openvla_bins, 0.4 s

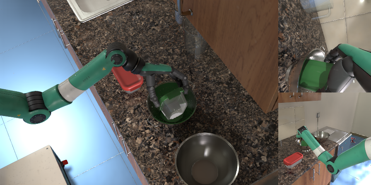R 115 13 1448, 38 88 28, 88 -44 18, 94, tips 21 2 153, 30 117 155, 6 117 155. Camera 1385, -8 -51 -86

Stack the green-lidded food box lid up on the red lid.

127 123 119 134 131 124 167 129 136 127 128 122 128 128 123 128
